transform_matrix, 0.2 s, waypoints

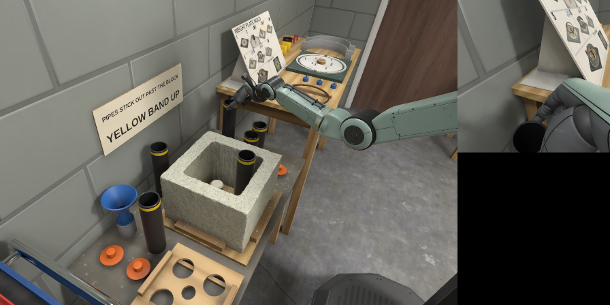R 877 -316 204, 66 18 -73, 26 -97 0, 33, tips 20 20 149, 20 92 150, 8 53 86, -13 49 76. Base. Camera 416 674 800, 33 -71 -62, -89 -46 6
matrix: 0.708 0.258 0.657 0.877 0.190 -0.966 0.175 -0.316 0.680 0.001 -0.733 0.204; gripper: 0.033; thumb: 0.020 0.020 0.149; index: 0.020 0.092 0.150; middle: 0.008 0.053 0.086; ring: -0.013 0.049 0.076
base: 0.000 0.000 0.000

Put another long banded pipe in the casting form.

matrix: 0.708 0.258 0.658 0.877 0.190 -0.966 0.175 -0.317 0.680 0.001 -0.733 0.211; gripper: 0.018; thumb: 0.023 0.057 0.139; index: 0.025 0.053 0.139; middle: 0.008 0.053 0.082; ring: -0.013 0.049 0.073
